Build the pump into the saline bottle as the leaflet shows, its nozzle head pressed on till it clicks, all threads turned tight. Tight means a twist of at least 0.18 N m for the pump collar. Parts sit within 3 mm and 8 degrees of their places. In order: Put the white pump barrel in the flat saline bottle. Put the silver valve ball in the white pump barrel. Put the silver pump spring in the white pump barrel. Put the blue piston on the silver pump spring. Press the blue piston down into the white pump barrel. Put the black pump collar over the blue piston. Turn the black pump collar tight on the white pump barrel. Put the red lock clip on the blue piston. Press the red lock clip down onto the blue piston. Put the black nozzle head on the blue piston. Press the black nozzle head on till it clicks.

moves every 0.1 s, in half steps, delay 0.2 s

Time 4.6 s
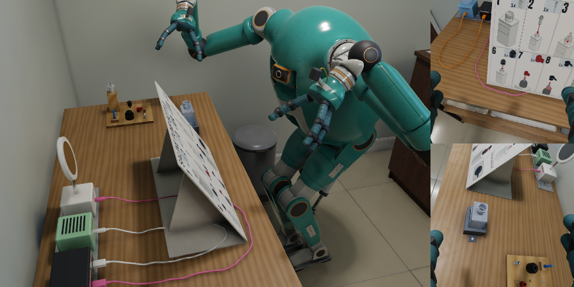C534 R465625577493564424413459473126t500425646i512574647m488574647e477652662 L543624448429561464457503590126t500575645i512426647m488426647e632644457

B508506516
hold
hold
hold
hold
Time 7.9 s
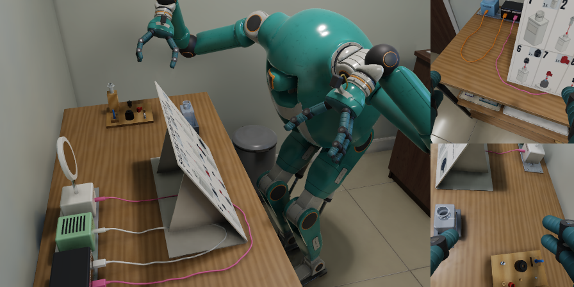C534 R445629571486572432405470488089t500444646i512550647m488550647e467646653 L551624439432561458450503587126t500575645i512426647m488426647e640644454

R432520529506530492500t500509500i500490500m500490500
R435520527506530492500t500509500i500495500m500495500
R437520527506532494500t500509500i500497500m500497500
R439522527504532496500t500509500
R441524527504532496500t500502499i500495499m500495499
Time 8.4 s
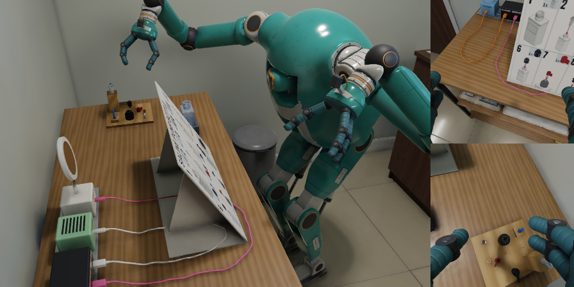C534 R426634579474578443404478514064t500455646i512537647m488537647e468640659 L550624439432561458450503586126t500575645i512426647m488426647e640644454

R445524525504532496500t500512498i500488498m500488498
R447524523502532496500t500503500i500498500m500498500
R451524522502530496500i500503500m500503500
R455524518502530498500i500506501m500506501
R461524516502530500500
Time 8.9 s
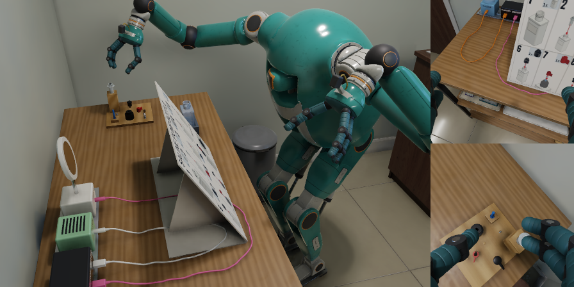C534 R412640585463581454410481539046t500466645i512529646m488529646e468639660 L551624439432561458450503586126t500575645i512426647m488426647e640644454

R467522512500526500500
R473518511500522500500
R482514507500518500500
R488510505500512500500
R494506502500506500500
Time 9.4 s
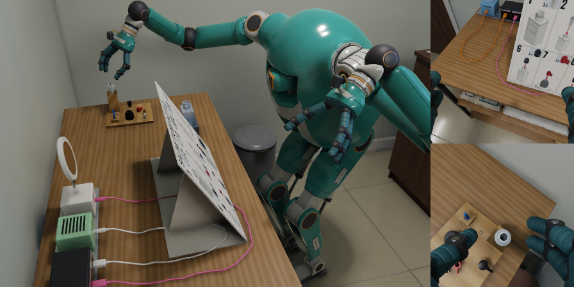C534 R401647590453582467424481562053t500464646i512534647m488534647e467640658 L550624439432561458450503586126t500575645i512426647m488426647e640644454

hold
hold
hold
R500508500t500509500i500492500m500492500
R498518498t500512500i500488500m500488500
R498530498t500512500i500488500m500488500
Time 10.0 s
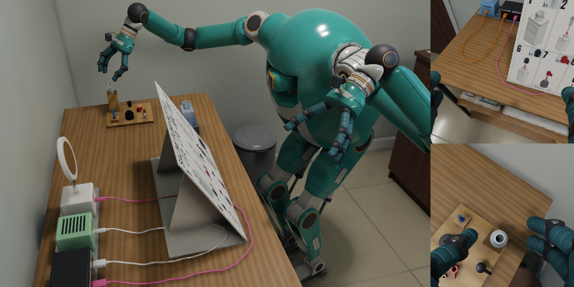C534 R400648591452582469426481565053t500464646i512534647m488534647e467641657 L551624439432561458450503587126t500575645i512426647m488426647e640644454

R496536498t500512500i500488500m500488500
R496534498t500504499i500498499m500498499
R498530500t500503500i500497500m500497500
R500522500t500502500
R500514500t500504499i500497500m500497500
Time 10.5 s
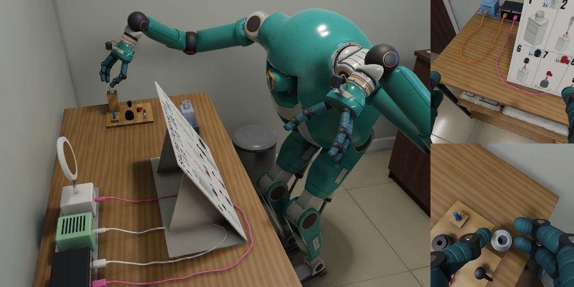C534 R399656590452582469426481565024t500479645i512521646m488521646e469644658 L551624439432561458450503587126t500575645i512426647m488426647e640644454

R500508500t500501500i500499500m500499500
Rt500503499i500498499m500498499
hold
hold
Ri500499500
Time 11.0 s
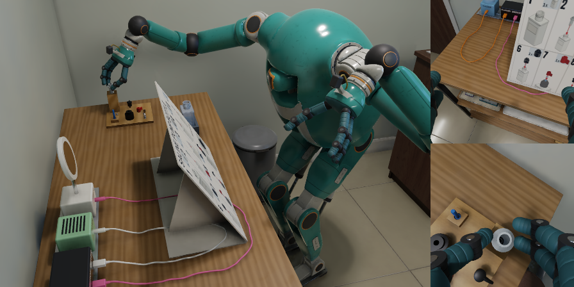C534 R399659590452582469426481565021t500481645i512519646m488520646e470646658 L551624439432561458450503586126t500575645i512426647m488426647e640644454

Rm500498500
Rt500501500
hold
R500498500
R500488500
R500474500
R500452500t500502499
R502434500
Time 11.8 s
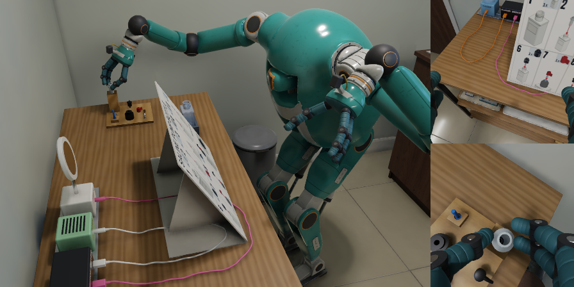C534 R399658590452582469426481565019t500482645i512518646m488519646e470646658 L550624439432561458450503586126t500575645i512426647m488426647e640644454

R502422500
R502412500t500501500
R506408496500496498500m500497499
R512406493502490498500
R527408485502486500500e485436485
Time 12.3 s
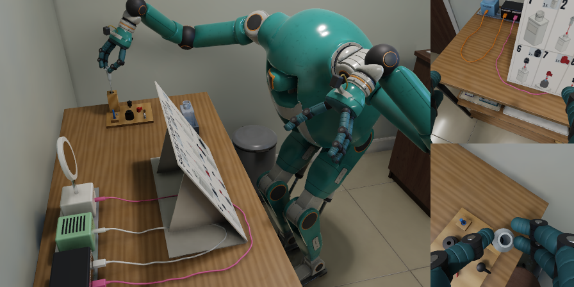C534 R399640590452582469426481565019t500483645i512518646m488519647e465636655 L551624439432561458450503586126t500575645i512426647m488426647e640644454

R543412478500484500500e494422504
R558422471500482498500e501418514
R570434466500482498500e503432510
R580448460500482498500e504448504
R586460456500480498500e504452500
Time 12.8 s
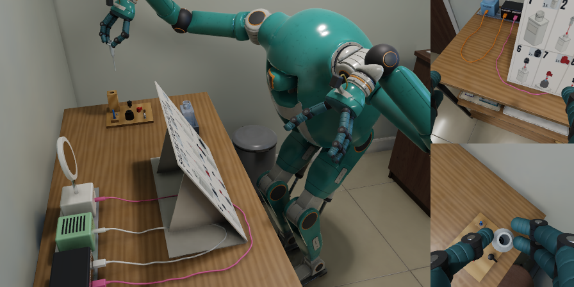C534 R409616585457583464418481554019t500482645i512518646m488519646e462618653 L550624439432561458450503586126t500575645i512426647m488426647e640644454

R588472454500480498500e502468498
R593480451500480500500e500472494
R595492451500482500500e500474494
R595498451498482500500
R593512453498480498500
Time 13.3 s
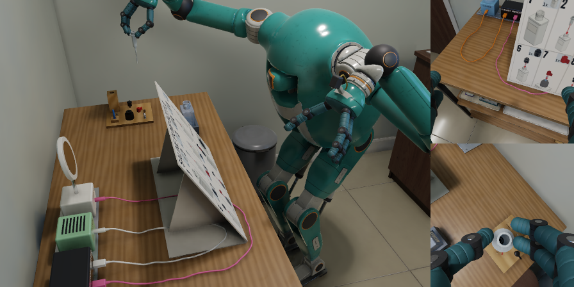C534 R430606574464583458410482540019t500482645i512518646m488519646e463606653 L551624439432561458450503586126t500575645i512426647m488426647e640644454

R591522453498480498500
R586534454500480500500
R582548456500480500500
R570564464498482500500
R553574473498482500500
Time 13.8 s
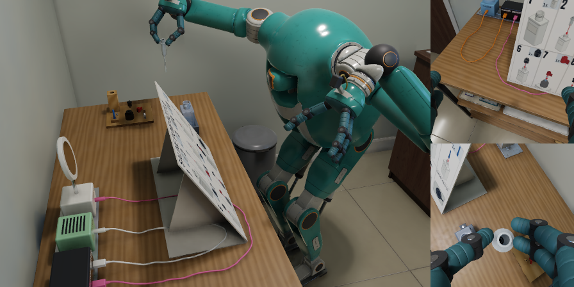C534 R456608561471583452405481524019t500482645i512518646m488519646e461605647 L550624439432561458450503586126t500575645i512426647m488426647e640644454

R535572482498484500500
R523564487498488500500
R510544495
R504524498500496500500
R500510500
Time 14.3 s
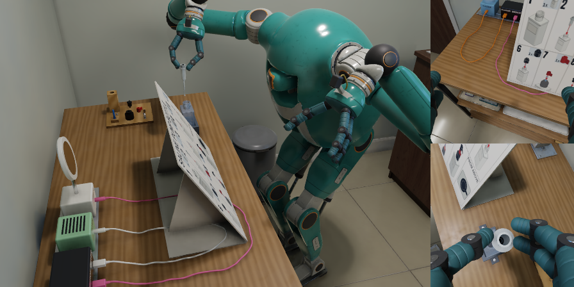C534 R472628552479582446402481508019t500482645i512518646m488519646e459615645 L550624439432561458450503587126t500575645i512426647m488426647e640644454

hold
R500500500
hold
R500500500
R500502500500500498500
R500508502
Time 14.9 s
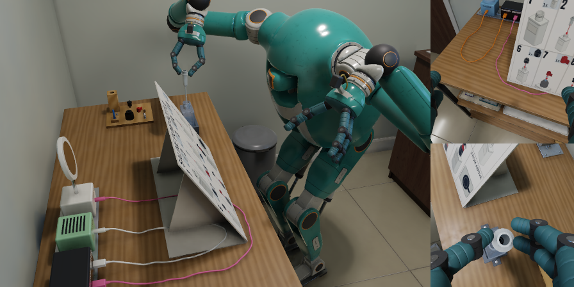C534 R472631552480582446402481506019t500482645i512518646m488519646e460617646 L551624439432561458450503586126t500575645i512426647m488426647e640644454

R500522502
R500536502500500498500
R498548502
R498558502
R500560500
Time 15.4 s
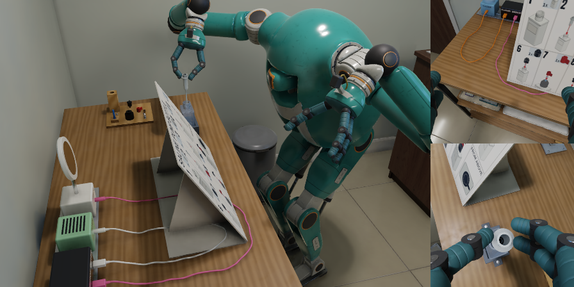C534 R472634552481582446402482506019t500482645i512518646m488519646e460620648 L551624439432561458450503587126t500575645i512426647m488426647e640644454

R500558500
R500548500
R500540500
R500532500
R500524500
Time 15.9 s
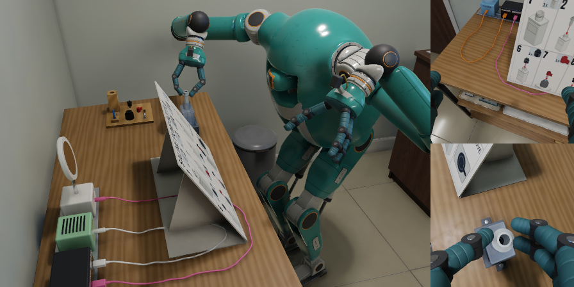C534 R472651553482582446402483506019t500482645i512518646m488519646e462628652 L551624439432561459450503587126t500575645i512426647m488426647e640644454

R500518500
R500512500
hold
R502502500502500500500
hold
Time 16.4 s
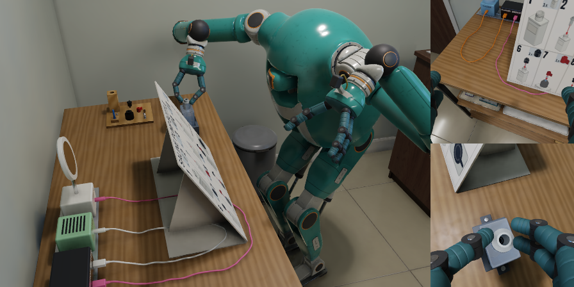C534 R472657553482582446402483506019t500482645i512518646m488519646e463632653 L551624439432561458450503587126t500575645i512426647m488426647e640644454

R500502500
Rm500499500
hold
Rt500499500i500501500m500501500
Rt500497500i500503500m500502500
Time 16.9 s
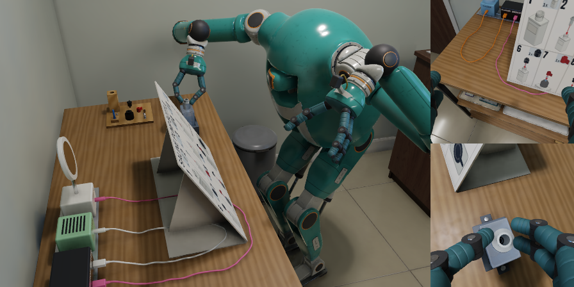C534 R472657553482582446402482506019t500482645i512518646m488519646e463631652 L551624439432561458450503586126t500575645i512426647m488426647e640644454

Rt500496500i500504500m500504500
Rt500495500i500505500m500504500
Rt500491500i500507500m500507500
R500500500i500507500m500505500
Rm500504500
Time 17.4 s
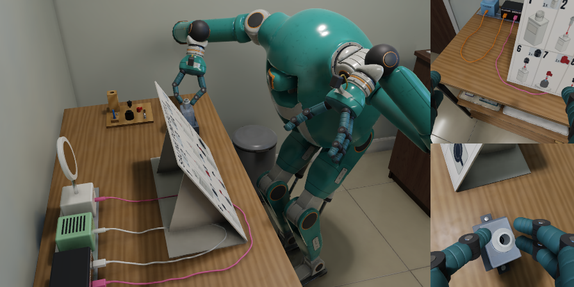C534 R472657553482582446402482506026t500479645i512521646m488523646e463632652 L550624439432561458450503586126t500575645i512426647m488426647e640644454

Ri500503501
R500498500
R500492500
R500482500
R500472500
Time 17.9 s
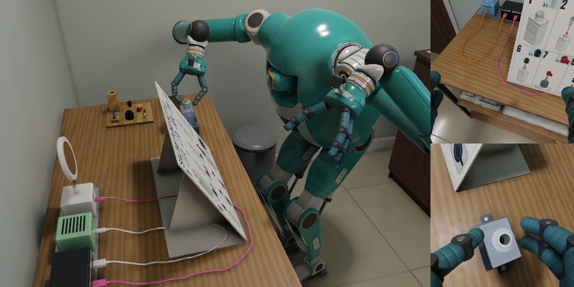C534 R472657553482582446402482506039t500471645i512528647m488528646e463632652 L551624439432561458450503586126t500575645i512426647m488426647e640644454

R500466500
R500468500e496476496
R500476500
R500488500
hold
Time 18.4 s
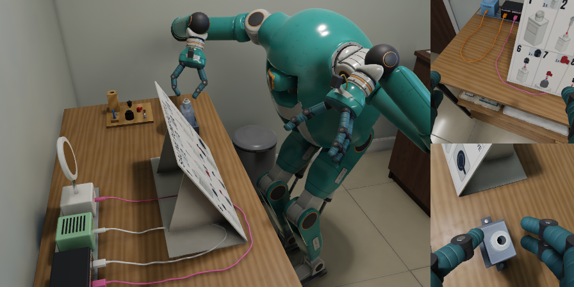C534 R472650553482582446402482506040t500471645i512528647m488528647e462627651 L551624439432561458450503586126t500575645i512426647m488426647e640644454

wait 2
Rt500493503i500507502m500507502
Rt500478505i500521504m500522504
Rt500465503i500532502m500535502
Rt500461498i500539498m500535499
Ri500529496m500528496
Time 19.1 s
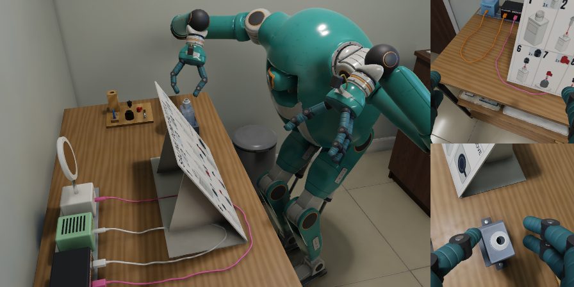C534 R472648553482582446402482506053t500464648i512534649m488534649e462626651 L551624439432561458450503586126t500575645i512426647m488426647e640644455

Rt500485496
hold
hold
R494500502t500503500i500497500m500496500
R486500505502500500500t500512500i500488500m500488500
